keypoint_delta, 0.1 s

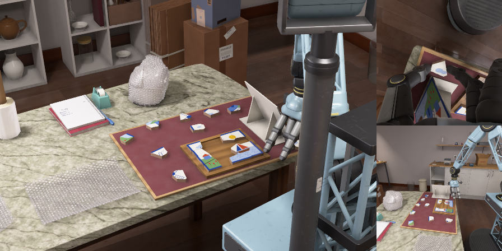R 334 1085 1630, -2 100 -1, -69 -2 -72, 37, tips 0 -32 176, 30 122 159, 0 28 178, -30 125 157. Base. Camera 1878, -1 53 85, 100 2 0

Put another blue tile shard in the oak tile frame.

R500501500487500487511500511t500502499i500502498m500495500r500499500 B500500500
